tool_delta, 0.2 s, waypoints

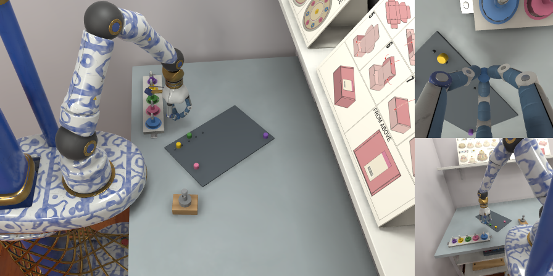R -107 1137 1086, 1 100 0, 47 -1 88, 14, tips 0 -14 147, 12 7 146, -14 9 147. Base. Camera 1220, 0 76 65, 100 0 0

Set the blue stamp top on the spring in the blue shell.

R549486494501500496487t500508496i491494495m510493495 B500500500
